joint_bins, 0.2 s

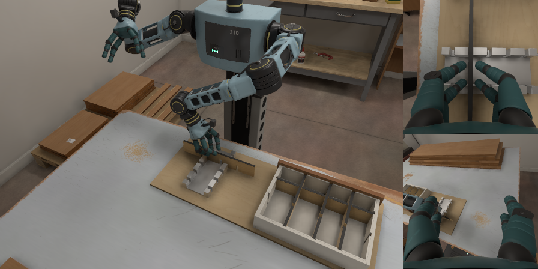R joints 16 61 28 140 -95 87 -61, 424 -259 399, 74 39 -56, 36 -92 -17, 112, tips 19 -66 131, 19 66 131, -19 66 131, -19 -66 131. L joints 92 6 -115 87 -92 96 80, 427 90 76, 0 53 -85, 100 0 0, 14, tips 19 15 131, 19 -15 131, -19 -15 131, -19 16 131. Torso joints 785. Base. Camera 1124 490 871, -63 -40 -66, -50 87 -5

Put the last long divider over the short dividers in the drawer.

128 128 128 128 128 128 128 255 128 128 128 128 128 128 128 128 128 128 128 128 125 126 126 125 126 126 128 12 128 124 128 128 131 128 128 131 128 128 125 128 128 128 128 128
